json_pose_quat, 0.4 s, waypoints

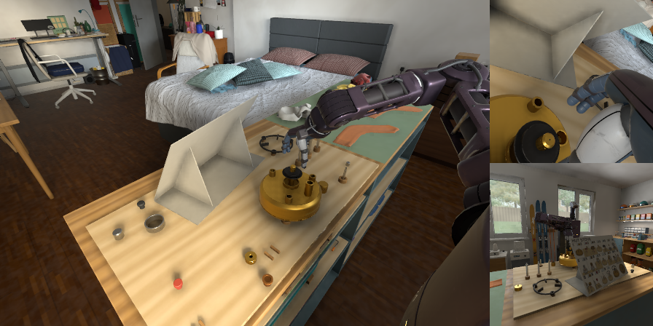R 470 -241 199, 1 0 -100, 94 -34 1, 69, tips 13 -2 105, 20 80 105, 5 81 105, -8 34 55, -18 32 50. Base. Camera 179 257 573, 57 -58 -58, -72 -70 -1
{"arm": {"position": [0.470, -0.241, 0.199], "rotation": [0.002, 0.819, 0.574, 0.003], "gripper": 0.069, "thumb": [0.013, -0.002, 0.105], "index": [0.020, 0.080, 0.105], "middle": [0.005, 0.081, 0.105], "ring": [-0.008, 0.034, 0.055], "little": [-0.018, 0.032, 0.050]}, "base": [0.000, 0.000, 0.000]}

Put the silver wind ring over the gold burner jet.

{"arm": {"little": [-0.017, 0.032, 0.050]}, "base": [0.004, 0.039, 0.042]}
